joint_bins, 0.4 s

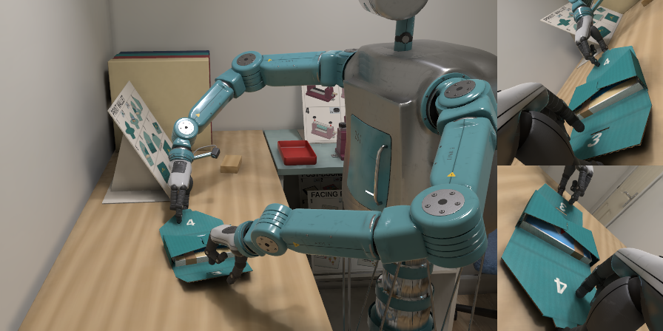R joints 95 43 -118 79 -34 30 108, 551 -176 20, 5 15 -99, 35 92 16, 28, tips 15 17 124, 15 76 126, 7 44 74. L joints 67 53 -82 100 94 -25 -30, 511 133 35, 15 -28 -95, -47 82 -32, 28, tips 15 -17 125, 15 -77 125, 6 -43 74. Torso joints 299. Base. Camera 685 1042 590, -23 -91 -34, -97 25 0

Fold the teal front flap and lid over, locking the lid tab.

149 104 96 124 114 127 165 74 128 128 128 128 128 128 128 128 128 124 119 131 125 132 139 122 72 128 128 128 128 128 128 128 128 128 128 128 128 128
